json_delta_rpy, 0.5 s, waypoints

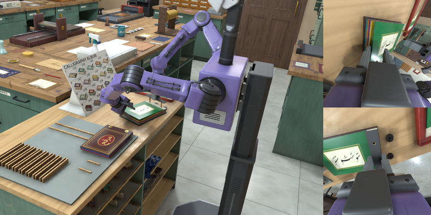R 438 -227 880, 0 0 -100, -34 -94 -1, 27. L 511 -27 855, -26 -70 -67, -23 -63 75, 38. Base. Camera -96 1331 1614, 27 -86 -44, -94 -34 8

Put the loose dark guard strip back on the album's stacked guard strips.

{"right": {"position": {"x": -0.3, "y": 0.6, "z": -0.5}, "grip": 0.18}, "left": {"position": {"x": 9.6, "y": 26.9, "z": 32.4}}}
